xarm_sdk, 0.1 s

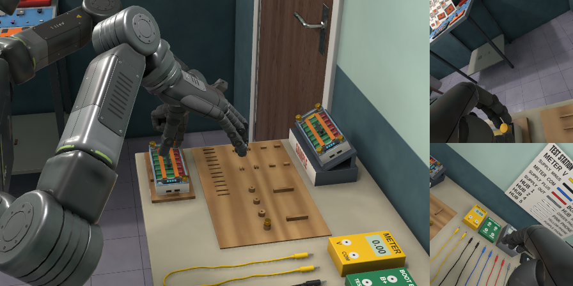R 435 -229 358, 0 0 -100, 100 0 0, 96, tips 15 -12 123, 21 106 124, 4 106 125, -13 107 122, -28 104 102. L 458 305 52, 0 0 -100, 34 -94 0, 10, tips 15 -35 124, 24 -59 125, 7 -61 125, -10 -40 66, -22 -39 60. Base. Camera 300 -1028 856, 16 84 -52, 98 -19 0
right.set_servo_cartesian([434.5, -228.6, 357.6, 180.0, 0.0, 90.0])
right.set_gripper_position(850)
right.move_thumb(15.0, -12.0, 123.1)
right.move_index(21.1, 105.6, 124.2)
right.move_middle(4.0, 106.2, 125.3)
right.move_ring(-12.5, 106.7, 121.6)
right.move_little(-28.1, 104.4, 102.2)
left.set_servo_cartesian([457.9, 305.2, 52.1, 179.8, -0.2, 19.9])
left.set_gripper_position(88)
left.move_thumb(15.0, -34.8, 124.4)
left.move_index(24.1, -58.9, 125.3)
left.move_middle(6.6, -60.5, 125.1)
left.move_ring(-9.9, -39.8, 65.7)
left.move_little(-21.5, -38.7, 59.8)
base.move(0.0, 0.0, 0.0)

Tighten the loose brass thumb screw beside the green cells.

right.set_servo_cartesian([434.6, -228.7, 357.6, 180.0, -0.1, 90.0])
left.set_servo_cartesian([457.8, 305.3, 50.9, 179.8, -0.2, 16.9])
left.set_gripper_position(0)
left.move_thumb(17.0, -48.1, 118.6)
left.move_index(22.2, -50.9, 122.5)
left.move_middle(5.6, -50.9, 121.2)
left.move_ring(-9.9, -39.8, 62.7)
left.move_little(-20.5, -38.7, 56.8)
